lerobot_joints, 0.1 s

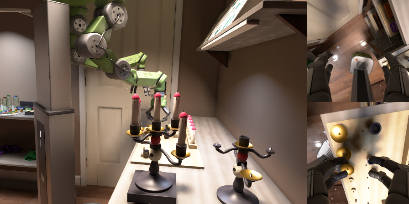R joints -6 -36 81 43 33 -105 91, 428 -160 888, 0 0 -100, 62 -79 0, 49, tips 19 -32 131, 18 32 131, -18 33 131, -18 -32 131. L joints -2 -2 66 42 129 135 -128, 546 181 1011, 0 0 -100, 17 -99 0, 126, tips 18 74 147, 18 -74 147, -18 -74 147, -18 74 147. Torso joints 835. Base. Camera -405 -1074 1217, 64 75 -17, 76 -65 4
{"right_j1.pos": -6.3, "right_j2.pos": -36.3, "right_j3.pos": 80.6, "right_j4.pos": 43.0, "right_j5.pos": 33.0, "right_j6.pos": -105.4, "right_j7.pos": 91.5, "right_grip.pos": 39, "right_thumb_x.pos": 18.6, "right_thumb_y.pos": -32.4, "right_thumb_z.pos": 131.0, "right_index_x.pos": 18.4, "right_index_y.pos": 32.4, "right_index_z.pos": 131.4, "right_middle_x.pos": -18.4, "right_middle_y.pos": 32.5, "right_middle_z.pos": 131.2, "right_ring_x.pos": -18.4, "right_ring_y.pos": -32.4, "right_ring_z.pos": 131.0, "left_j1.pos": -2.1, "left_j2.pos": -1.9, "left_j3.pos": 65.9, "left_j4.pos": 42.4, "left_j5.pos": 129.4, "left_j6.pos": 135.1, "left_j7.pos": -128.5, "left_grip.pos": 100, "left_thumb_x.pos": 18.4, "left_thumb_y.pos": 74.0, "left_thumb_z.pos": 146.6, "left_index_x.pos": 18.4, "left_index_y.pos": -74.1, "left_index_z.pos": 146.5, "left_middle_x.pos": -18.4, "left_middle_y.pos": -74.1, "left_middle_z.pos": 146.5, "left_ring_x.pos": -18.4, "left_ring_y.pos": 74.1, "left_ring_z.pos": 146.5, "t1.pos": 835.3, "forward.pos": 0.0, "left.pos": 0.0, "turn_left.pos": 0.0}

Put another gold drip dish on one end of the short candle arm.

{"right_j1.pos": -11.4, "right_j2.pos": -38.8, "right_j3.pos": 80.5, "right_j4.pos": 43.0, "right_j5.pos": 31.9, "right_j6.pos": -102.0, "right_j7.pos": 101.0, "right_grip.pos": 39, "right_thumb_x.pos": 18.6, "right_thumb_y.pos": -32.4, "right_thumb_z.pos": 131.0, "right_index_x.pos": 18.4, "right_index_y.pos": 31.9, "right_index_z.pos": 131.5, "right_middle_x.pos": -18.4, "right_middle_y.pos": 32.8, "right_middle_z.pos": 131.2, "right_ring_x.pos": -18.4, "right_ring_y.pos": -31.8, "right_ring_z.pos": 131.0, "left_j1.pos": -2.1, "left_j2.pos": -1.7, "left_j3.pos": 65.7, "left_j4.pos": 42.3, "left_j5.pos": 129.5, "left_j6.pos": 135.0, "left_j7.pos": -128.4, "left_grip.pos": 100, "left_thumb_x.pos": 18.4, "left_thumb_y.pos": 74.0, "left_thumb_z.pos": 146.6, "left_index_x.pos": 18.4, "left_index_y.pos": -74.1, "left_index_z.pos": 146.5, "left_middle_x.pos": -18.4, "left_middle_y.pos": -74.1, "left_middle_z.pos": 146.5, "left_ring_x.pos": -18.4, "left_ring_y.pos": 74.1, "left_ring_z.pos": 146.5, "t1.pos": 835.3, "forward.pos": 0.0, "left.pos": -0.1, "turn_left.pos": 0.0}
